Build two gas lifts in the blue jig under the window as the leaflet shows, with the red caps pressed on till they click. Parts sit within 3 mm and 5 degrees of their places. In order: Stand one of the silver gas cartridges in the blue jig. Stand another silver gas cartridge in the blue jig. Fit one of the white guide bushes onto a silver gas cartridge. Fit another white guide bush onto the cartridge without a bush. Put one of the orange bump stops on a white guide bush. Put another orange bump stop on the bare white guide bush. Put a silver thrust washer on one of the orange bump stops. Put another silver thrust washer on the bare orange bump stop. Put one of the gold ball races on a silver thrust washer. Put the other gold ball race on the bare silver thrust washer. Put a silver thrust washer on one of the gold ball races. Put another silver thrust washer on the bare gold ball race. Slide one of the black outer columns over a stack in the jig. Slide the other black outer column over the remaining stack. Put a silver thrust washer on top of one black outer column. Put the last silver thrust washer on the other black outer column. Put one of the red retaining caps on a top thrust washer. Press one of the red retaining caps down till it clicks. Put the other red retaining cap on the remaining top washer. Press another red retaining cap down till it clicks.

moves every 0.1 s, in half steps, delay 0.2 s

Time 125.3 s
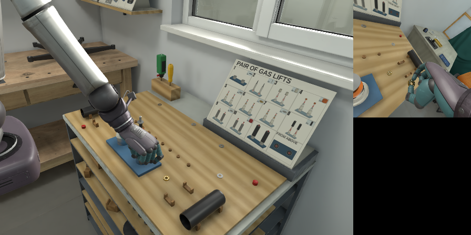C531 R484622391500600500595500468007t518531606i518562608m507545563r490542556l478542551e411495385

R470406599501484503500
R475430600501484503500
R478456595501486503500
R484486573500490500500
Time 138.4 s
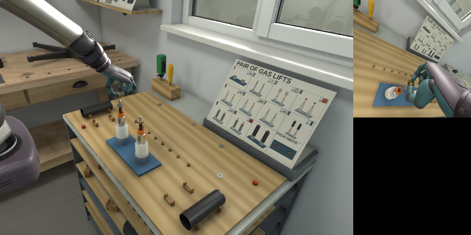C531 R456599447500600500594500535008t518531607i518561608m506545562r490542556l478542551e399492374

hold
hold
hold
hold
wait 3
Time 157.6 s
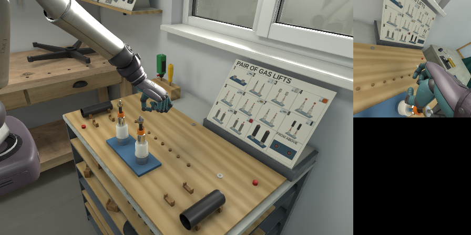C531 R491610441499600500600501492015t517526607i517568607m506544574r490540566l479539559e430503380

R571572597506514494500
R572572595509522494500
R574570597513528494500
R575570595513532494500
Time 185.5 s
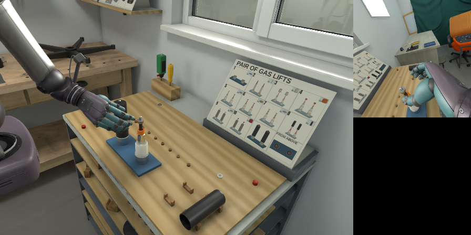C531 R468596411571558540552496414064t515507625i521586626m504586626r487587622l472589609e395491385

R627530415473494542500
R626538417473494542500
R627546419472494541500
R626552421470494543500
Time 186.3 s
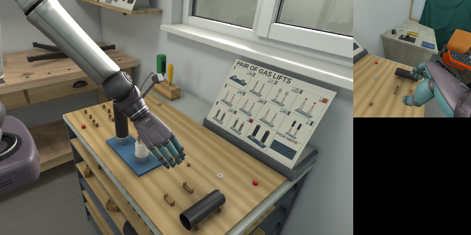C531 R506610385532592520560497420064t515507625i521586626m504586626r487587622l472589609e412495386

R603578438474494541500
R589580445479494534500
R569574458484496525500
R544562471490496515500
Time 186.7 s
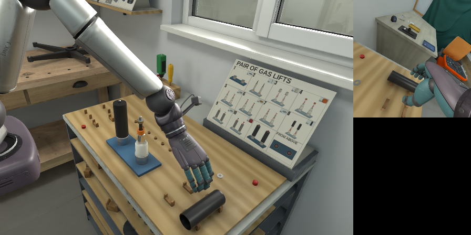C531 R525623373507600506563500422064t515507625i521586626m504586626r487587622l472589609e439510382

R524544484
hold
R502510497498500499500
hold
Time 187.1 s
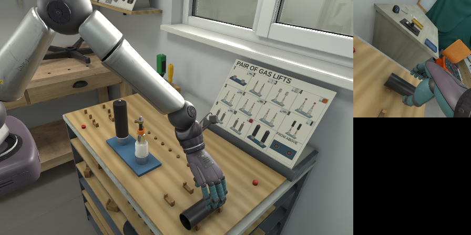C531 R530632369500600502564501423064t515507625i521586626m504586626r487587622l472589609e447517380

hold
hold
hold
hold
hold
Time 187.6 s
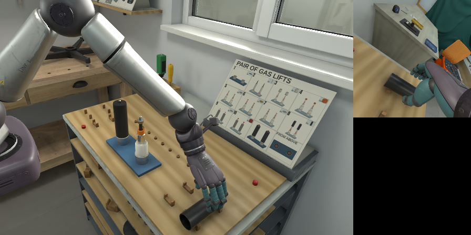C531 R531633369500600501564501423064t515507625i521586626m504586626r487587622l472589609e448518381

hold
hold
hold
R496498502
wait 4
R497518501
R497536501
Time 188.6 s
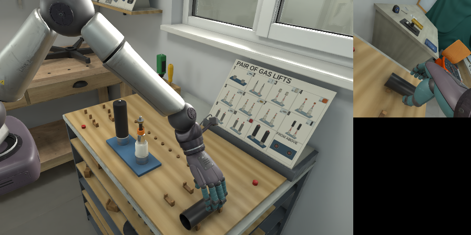C531 R530633369500600501564501423064t515507625i521586626m504586626r487587622l472589609e448518381

R497556501499500502500
R498562499
R498556499
R497544498
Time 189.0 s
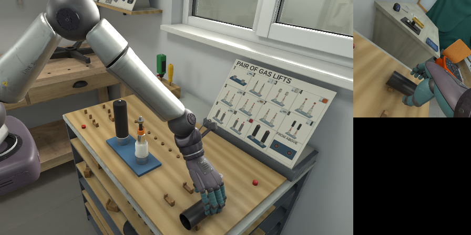C531 R530638370500600501564501423064t515507625i521586626m504586626r487587622l472589609e450520382

R498528499
hold
R497504501
Rt500504500i500496500m500495500r500495500l500494500
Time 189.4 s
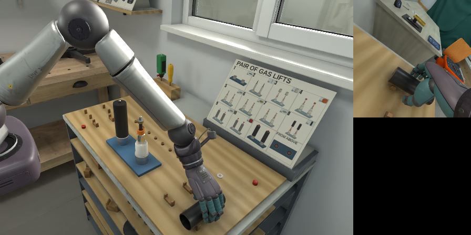C531 R530645369500600501564501423064t515507625i521586626m504586626r487587622l472589609e454525384

hold
Ri500496500m500495500r500495500l500495500
Rt500504500i500495500m500494500r500495500l500495500
Rt500504500m500494500r500495500l500495500
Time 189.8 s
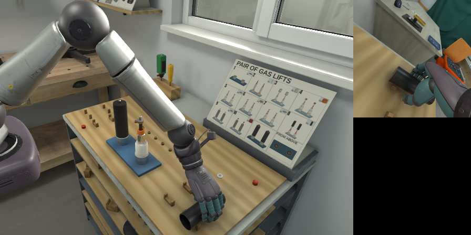C531 R530646370500600501564501423057t515510625i521583626m504582626r487582622l472583609e454525384

Rt500504500i500495500m500499500r500495500l500495500
Rt500504500i500495500r500495500l500495500
Rt500499500i500494500r500500499l500495500
Rt500505499i500497499m500497499r500498499l500497500
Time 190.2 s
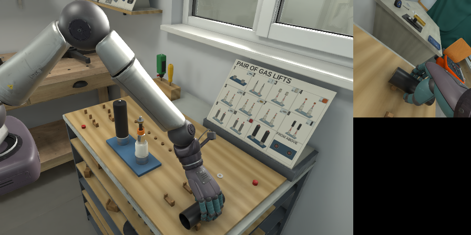C531 R530646369500600501564501423049t515514625i521578626m504578626r487577622l472577609e454525384

Rt501518497i500492498m500494498r501497499
Rt502529493i499486497m500491498
Rt502531492i499484497m500491498r500496500l500498500
Rt502532492i499482497m500490498
hold
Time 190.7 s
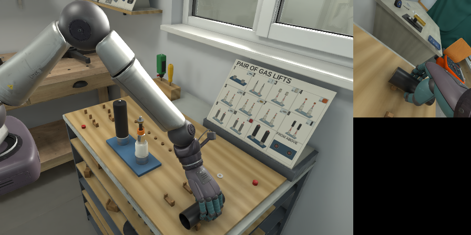C531 R530646370499600501564501423044t515517624i521576626m503576625r487577622l472573609e454525384

Rt503531492i500482496r501495499l501497500
Rm501490498
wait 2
R499488502
R499476502501500498500
R495456504503500495500
R491436511506502490500
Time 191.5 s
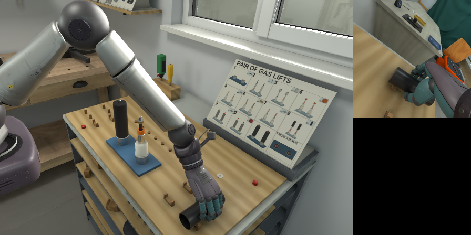C531 R530645369499600501564501423044t515516624i522575625m504576625r488577621l473573609e454525384

R481418523512504481500e444440514
R471408538517506470500e427430532
R462404552521508463500e414428550
R458404559524510458500e407432557
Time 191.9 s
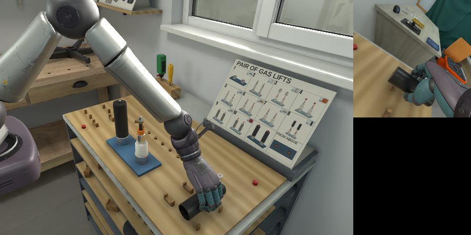C531 R529636372506600505564500423044t516516625i522575625m504575625r488576621l473572609e449520383

R454408561527510458500
R454410561527510458500t501532491
R453410560527508458500
R453410560525508457500
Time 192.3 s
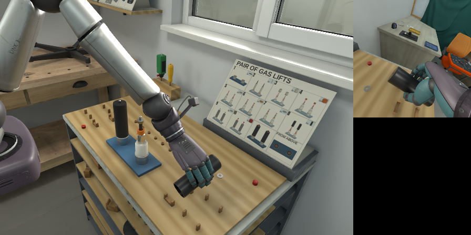C531 R524621381528595516559496420044t516516625i521575625m504575625r488576621l473571609e435509392

R449412558525508457500
R449414558527510458500
R447414557527510458500
R445416557527508458500
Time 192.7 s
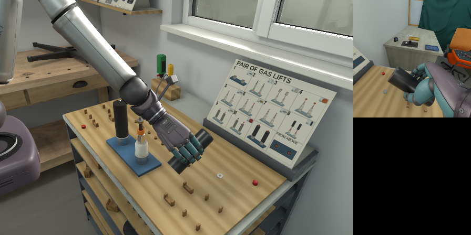C531 R517607391550583526555493416044t516516624i521575625m504575625r488576621l473572609e420501398

R440418554525508457500
R434422555525508457500
R429426552525508457500
R424430553525508457500
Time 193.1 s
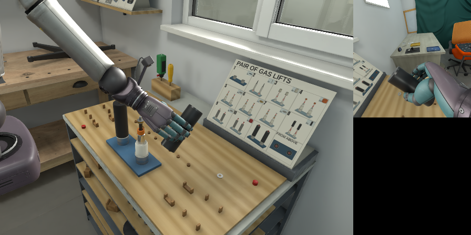C531 R510594401569565533549493413044t516516624i521575625m504575625r488576621l473572609e408496393

R418438550525508457500
R412444549525508457500
R406456547525508457500
R402466547525508457500
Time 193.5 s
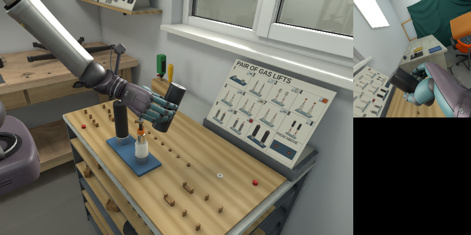C531 R496581410584539537542494410044t516516624i521575625m504576625r488576621l473572609e399493390

R402482542526508459500
R407496538524506463500
R428510528519506470500
R450518518512504477500
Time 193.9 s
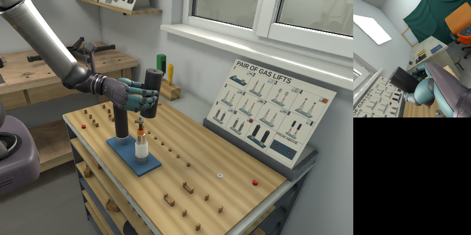C531 R483576417591517537538497407044t516516624i521575625m504576625r488576621l473572609e398493393

R474516507
hold
hold
R498500496
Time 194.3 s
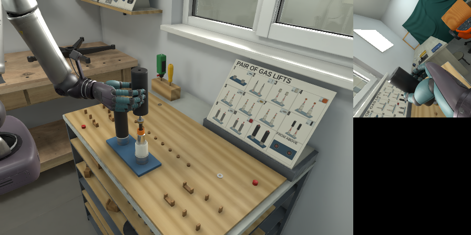C531 R475578420593503536536499407044t515516624i521575625m504576625r488576621l473572609e401497404

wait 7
R500498496
Rt501532491r499497500l499499500
R500498493
R499498494
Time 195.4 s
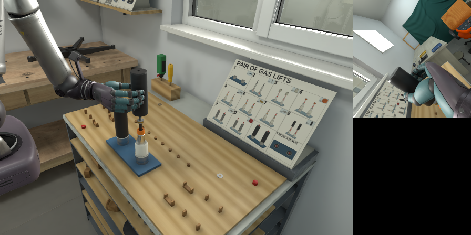C531 R475578420593503536536499407044t515516624i521575625m504576625r488576621l473572609e402498405

hold
hold
R498508496503500499500
R498520496
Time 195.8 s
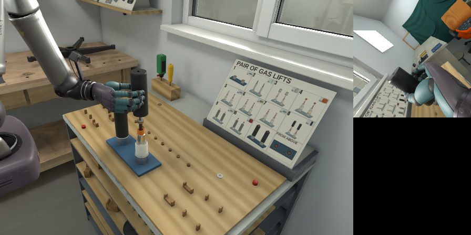C531 R475578420593503536536499407044t514516624i521575625m504576625r487576622l472572609e402498405

R498538496
R498552496502500501500
R498564496
R499572497
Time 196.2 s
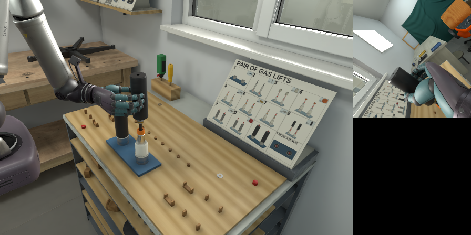C531 R475583420593502536536500407044t514516624i521575625m504576625r487576622l472572609e405501411

R499578497
R499580497t503532491m500490497r501496500
R498580496
R498578496
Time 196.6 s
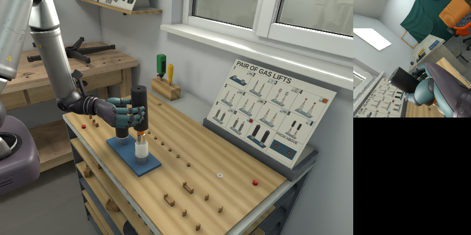C531 R475594420593503536536500407044t514516624i521575625m504576625r487576622l472572609e410507420

R499564497
R500550496
R500542496
R499538494
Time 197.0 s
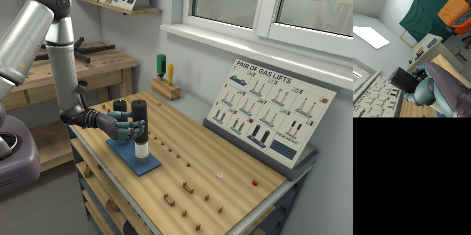C531 R475606420593502536536500407044t514516624i521575625m504576625r487576622l472572609e417519432

R499540497
R499538497
R499534497
R499528497
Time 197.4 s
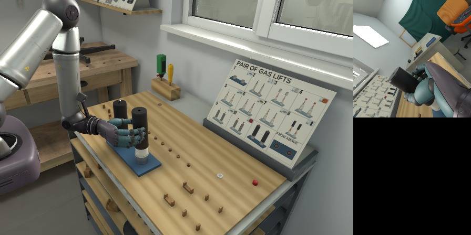C531 R475613420593503536536500407044t514516624i521575625m504576625r487576622l472571609e421528438

R499522497
R499520497t504532491m501490497r500495499l501499500
R499518497
R499516497
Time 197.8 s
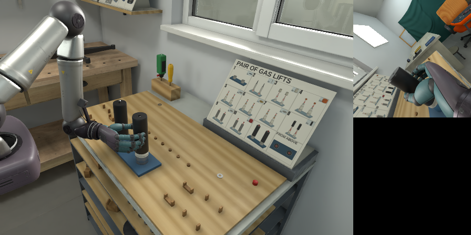C531 R475617420593503536536500407044t515516624i521575625m504576625r487576622l472571609e422532440

R499510497
hold
hold
R499500497
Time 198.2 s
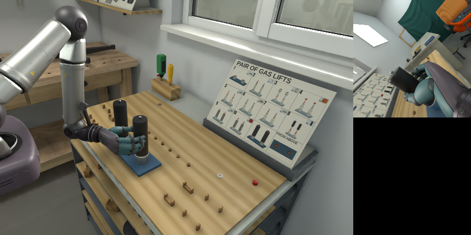C531 R475620420593503536536500407044t516516624i521575625m504575625r487576622l472571609e423536441

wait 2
Rt502525495i499488498m500493498r500497500
Rt500509499i500496499m500497499r500499500
Rt500499500i500501500m500501500r500501500l500501500
Rt500497500i500503500m500503500r500503500l500504500
Rt500496500i500505500m500505500r500505500l500505500
Rt500492500i500510500m500510500r500509500l501512500
Rt499495500i500506500m500506500r500506500
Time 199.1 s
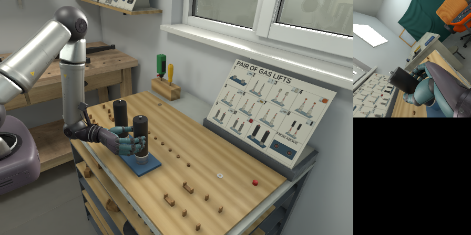C531 R475620420593503536536500407051t516513625i521578625m504579625r487579622l473574609e423536441

Rt499498500
Rl499504500
Rt500501500
R498496496
R485484493
R471470486
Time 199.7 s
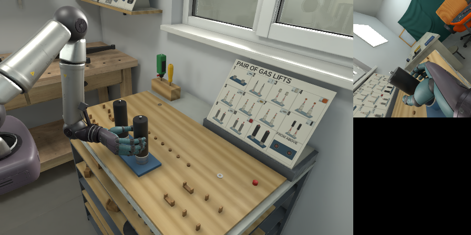C531 R475620420593503536536500407061t515508625i521585625m504585625r487585622l473587609e423536441

R455456481
R447448476
R446446477
R452450479
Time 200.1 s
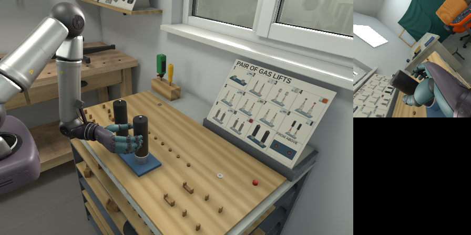C531 R471617419593503536536501407061t515509625i521585625m504585625r487585622l472587609e421533440

R467466484
hold
R493492496
hold
